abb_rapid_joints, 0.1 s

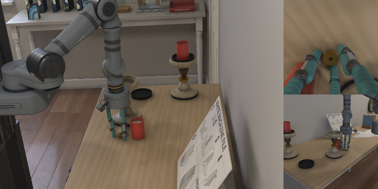R joints 34 -77 52 131 1 -4 -51, 388 96 15, 0 0 -100, -100 -8 0, 42. Torso joints 820. Base. Camera 679 -1455 931, -11 90 -43, 99 9 -7
MoveAbsJ [34.0,-76.8,52.4,131.1,1.3,-4.2,-51.1], vmax, fine, tool0;
g_MoveTo 41.7;
Set_torso [820.4];
Set_base [0.0,0.0,0.0];

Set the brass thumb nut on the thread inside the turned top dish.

MoveAbsJ [34.0,-76.8,52.2,131.2,1.2,-4.0,-51.1], vmax, fine, tool0;
g_MoveTo 19.7;
Set_base [0.0,-0.2,0.0];
